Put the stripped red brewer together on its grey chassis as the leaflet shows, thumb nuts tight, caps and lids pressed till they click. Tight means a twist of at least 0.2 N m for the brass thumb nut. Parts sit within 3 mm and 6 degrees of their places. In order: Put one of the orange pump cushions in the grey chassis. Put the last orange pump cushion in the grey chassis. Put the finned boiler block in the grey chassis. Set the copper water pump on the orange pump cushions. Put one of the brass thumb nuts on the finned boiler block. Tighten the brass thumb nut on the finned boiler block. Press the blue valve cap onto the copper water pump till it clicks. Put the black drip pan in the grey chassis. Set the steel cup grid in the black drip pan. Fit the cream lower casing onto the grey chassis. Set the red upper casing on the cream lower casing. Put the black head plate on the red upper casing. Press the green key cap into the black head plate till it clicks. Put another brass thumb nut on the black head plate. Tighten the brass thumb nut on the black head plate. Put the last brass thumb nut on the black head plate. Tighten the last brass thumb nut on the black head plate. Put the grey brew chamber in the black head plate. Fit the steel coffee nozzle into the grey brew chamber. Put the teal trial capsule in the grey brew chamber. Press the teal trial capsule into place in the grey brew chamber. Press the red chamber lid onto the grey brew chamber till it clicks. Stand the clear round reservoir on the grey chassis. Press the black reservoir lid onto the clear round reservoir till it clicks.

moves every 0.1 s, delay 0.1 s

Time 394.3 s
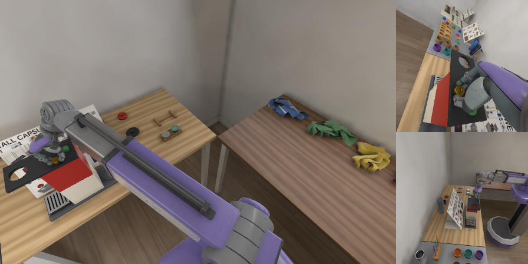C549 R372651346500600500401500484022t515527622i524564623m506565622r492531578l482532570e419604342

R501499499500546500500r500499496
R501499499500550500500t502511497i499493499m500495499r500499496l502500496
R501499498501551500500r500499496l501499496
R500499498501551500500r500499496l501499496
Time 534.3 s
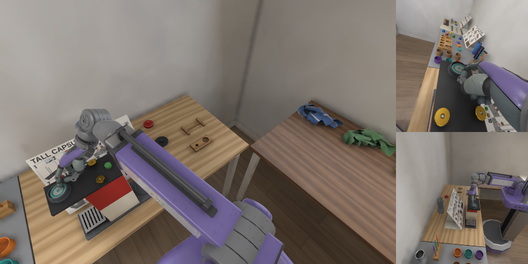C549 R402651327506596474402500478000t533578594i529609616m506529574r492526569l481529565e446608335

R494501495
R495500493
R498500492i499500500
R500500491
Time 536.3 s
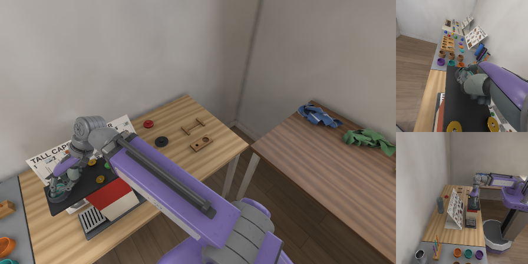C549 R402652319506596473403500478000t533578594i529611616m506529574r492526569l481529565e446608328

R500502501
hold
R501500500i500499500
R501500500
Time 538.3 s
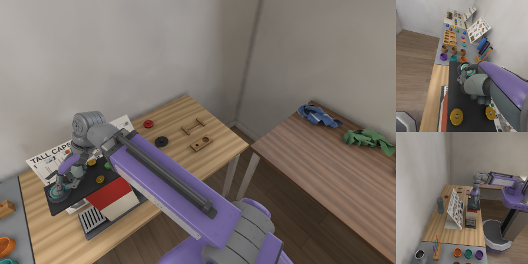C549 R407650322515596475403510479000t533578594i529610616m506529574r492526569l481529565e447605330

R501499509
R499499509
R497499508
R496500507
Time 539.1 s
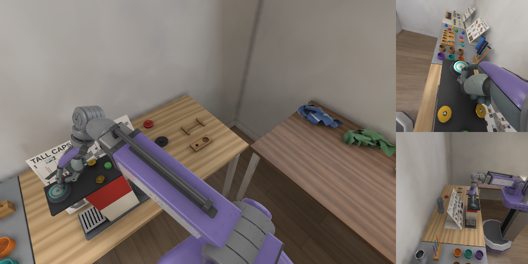C549 R403650327515596475403509478000t533578594i531609616m506529574r492526569l481529565e442605335

R492501499i497501500
R493502497
R494501494i497501500
R496499493i499500500
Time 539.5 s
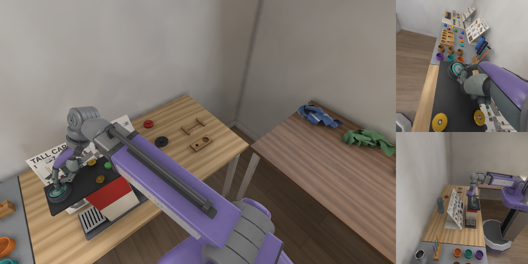C549 R401651326515596475403510478000t533578594i528611616m506529574r492526569l481529565e440605334

R498499492
R500499492i502500500
R501499492
R503499492i502499500
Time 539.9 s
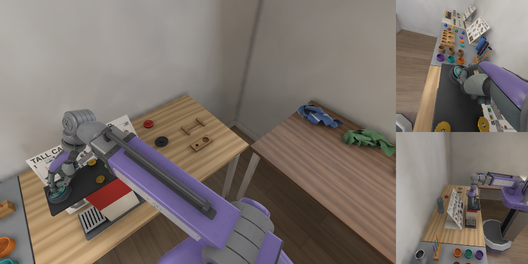C549 R399651322515596475403510479000t533578594i529611616m506529574r492526569l481529565e439605330

R505499492
R507499493
R508499495
R509499497i499500500
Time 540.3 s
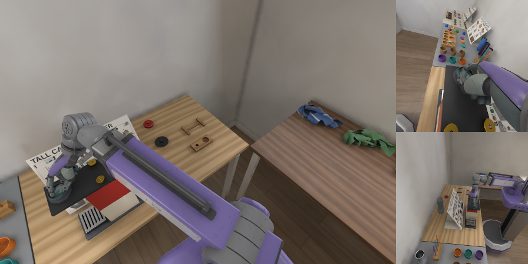C549 R401651319515596475403510479000t533578594i530610615m506529574r492526569l481529565e441605328

R510500499
R510500500
R509500502
R509499504
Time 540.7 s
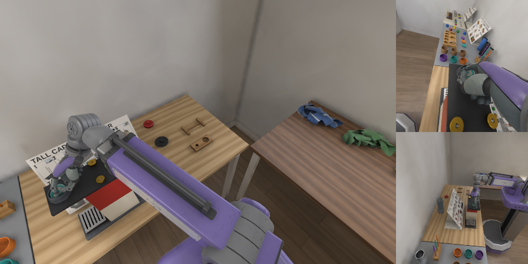C549 R405651319515596475403510479000t533578594i529611615m506529574r492526569l481529565e445605327

R508499506i500499501
R506500507
R505500508
R503500509
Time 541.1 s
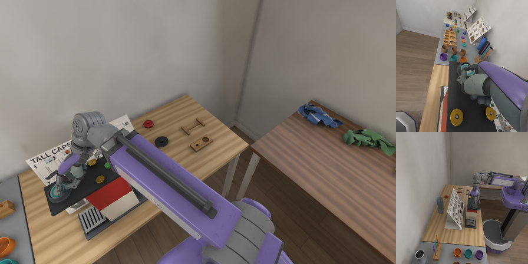C549 R407651321515596475403510479000t533578594i530611615m506529574r492526569l481529565e446605329

R501500509
R499500509
R498500508i498499500
R496499507
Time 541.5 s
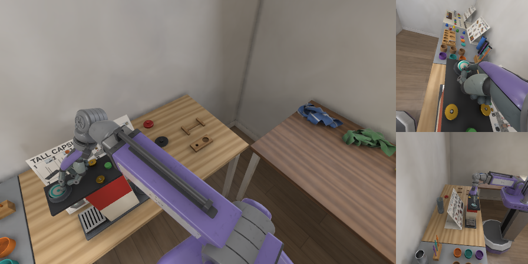C549 R407651325515596475403510478000t533578594i529610616m506529574r492526569l481529565e446605333

R496497505
R496495503
R497490499
R499485496i501501500
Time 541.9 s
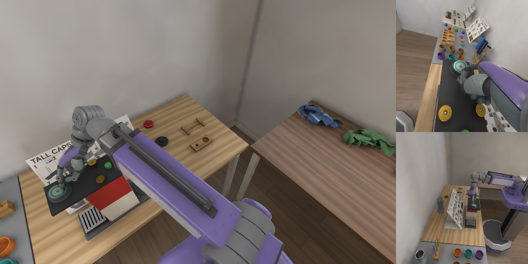C549 R405649326515596475403510479000t533578594i528610616m506529574r492526569l481529565e443604334

R500481494
R499480493
R499487495
hold
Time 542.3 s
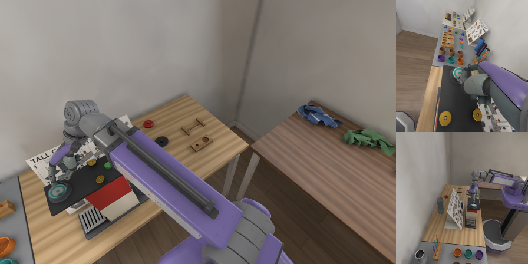C549 R404642324515596475403510479000t533578594i529611616m506529574r492526569l481529565e443599332

hold
hold
R496504496
R490510492
R486512491
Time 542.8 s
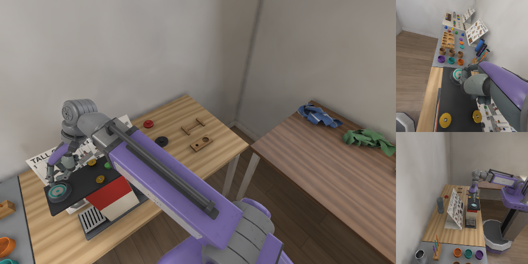C549 R402643323516596475403510478000t533578594i529611616m506529574r492526569l481529565e440600330

R487510493500500500500
R492508496
R497507499
R501505500
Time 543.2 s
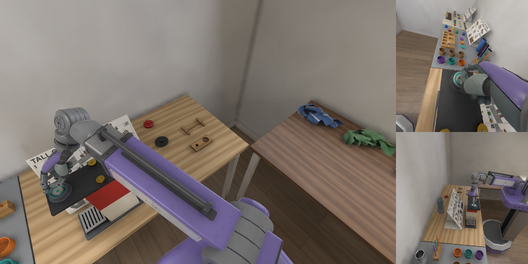C549 R397648320516596475403511478000t533578594i529611616m506529574r492526569l481529565e437603329

R502503500
hold
hold
hold
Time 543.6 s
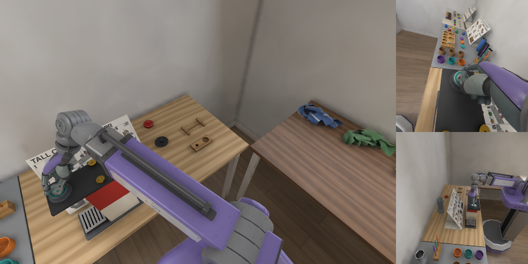C549 R397649320516596475403510478000t533578594i529611615m506529574r492526569l481529565e437604329

R501500500
R501501500i500500499
hold
Ri499499500
hold
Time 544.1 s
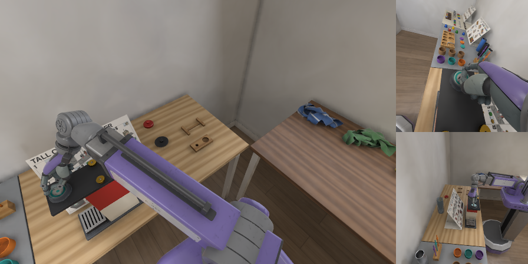C549 R397649320515596475403510478000t533578594i529611615m506529574r492526569l481529565e437604329

hold
hold
R501501501i499498501
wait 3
R501497500i499498502
R502494501i499497502
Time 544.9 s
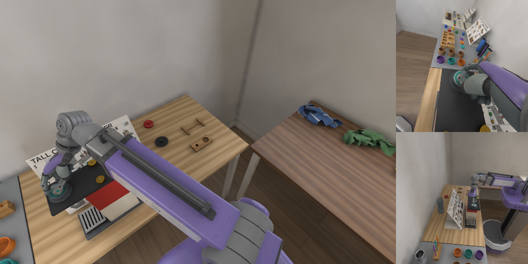C549 R397649320515596475403510478000t533578594i529611615m506529574r492526569l481529565e437604329

R502495510i499498501
R503496518i500501499
R507499521
R511501518
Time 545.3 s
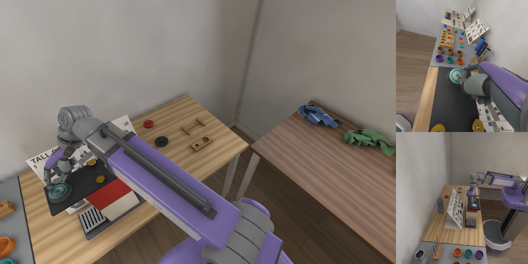C549 R398648326516596475403510478000t533578594i529610616m506529574r492526569l481529565e437603334

R509503511
R504503503
R501502500
R501502500
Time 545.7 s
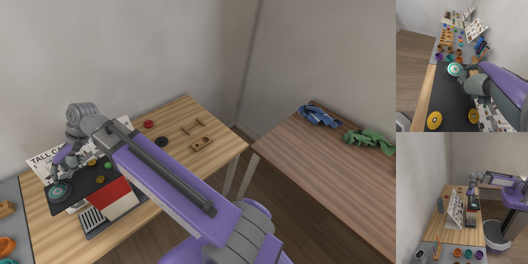C549 R400649329515596475403510478000t533578594i529611615m506529574r492526569l481529565e439604336

hold
hold
Ri500499501
hold
Ri499498501
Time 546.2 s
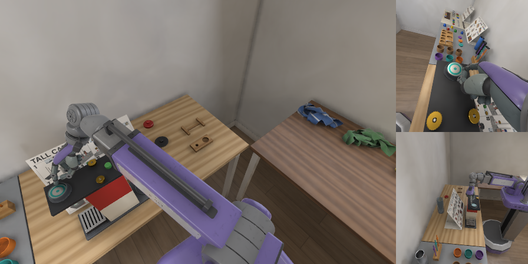C549 R400649329515596475403510478000t533578594i530611615m506529574r492526569l481529565e439604336

R502498500i499500500
R503495498
R505495493i499500500
R507497488i500499500
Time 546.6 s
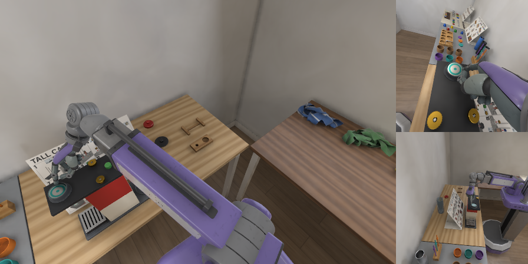C549 R401648329515596475403510479000t533578594i529611616m506529574r492526569l481529565e439603336

R508500487
R508502488
R505503493
R503504498
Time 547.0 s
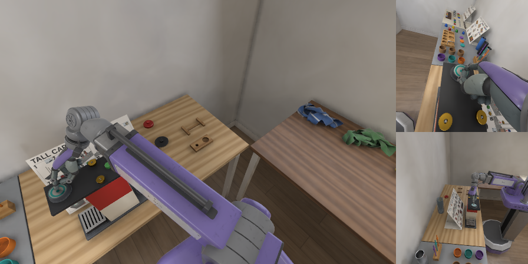C549 R403649324516596475403510479000t533578594i529610616m506529574r492526569l481529565e442604331

R501503500
R501502500
hold
hold
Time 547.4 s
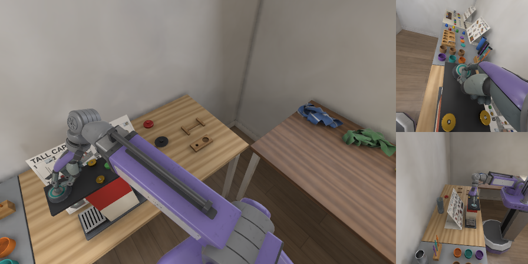C549 R403650323515596475403510479000t533578594i529610615m506529574r492526569l481529565e442605331

R501491500
R500481500501499500500
R493482496505498503500
R485488491509496506500
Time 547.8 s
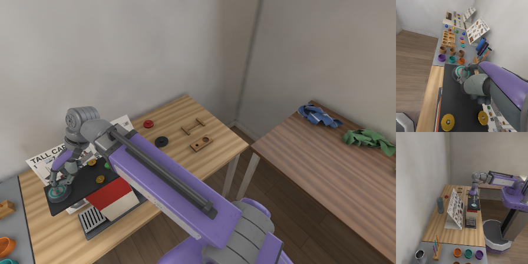C549 R403646323515596476403510478000t533578594i529610615m506529574r492526569l481529565e442602331

R480492488510495507500
R479492488510495507500
R480493489511496508500
R482493489511496508500
